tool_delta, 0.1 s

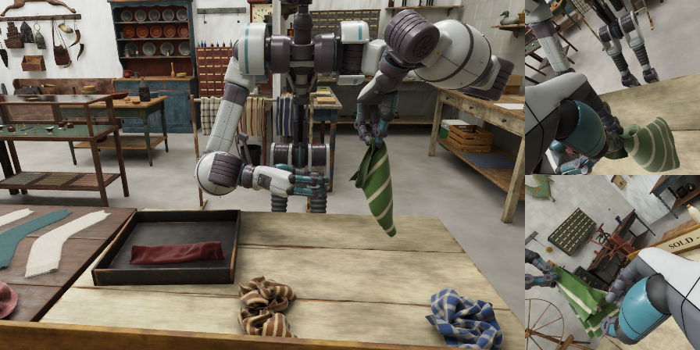R 141 350 863, 94 15 32, 32 3 -95, 25, tips 21 35 153, 30 80 155, 6 81 154. L 278 237 853, -2 98 -17, 37 -15 -92, 0, tips 21 -45 154, 32 -62 155, 5 -59 153. Base. Camera 1402, -1 36 93, 100 2 0

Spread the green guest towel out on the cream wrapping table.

R505510512503508499501t500500500i500500500m500500500 L500500500500500500500t503471489i497518492m501504498 B500500500
